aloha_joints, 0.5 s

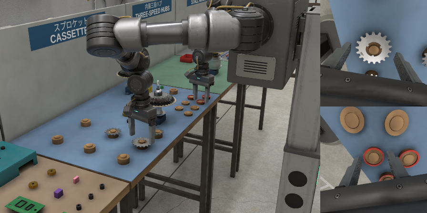R joints 88 37 -125 122 -59 -19 94, 384 -267 26, 0 0 -100, 97 -24 0, 54. L joints 91 32 -123 118 -61 -14 68, 416 235 46, 0 0 -100, 97 -25 0, 89. Torso joints 825. Base. Camera -190 1253 648, 43 -82 -38, -89 -46 0
[1.586, 0.555, -2.143, 2.063, -1.057, -0.244, 1.187, 0.81, 1.531, 0.653, -2.176, 2.128, -1.033, -0.340, 1.634, 0.49, 0.825, 0.000, 0.000, 0.000]

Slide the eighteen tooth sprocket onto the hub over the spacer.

[1.586, 0.555, -2.143, 2.063, -1.057, -0.244, 1.188, 0.81, 1.524, 0.654, -2.176, 2.120, -1.028, -0.344, 1.634, 0.12, 0.825, 0.000, 0.000, 0.000]
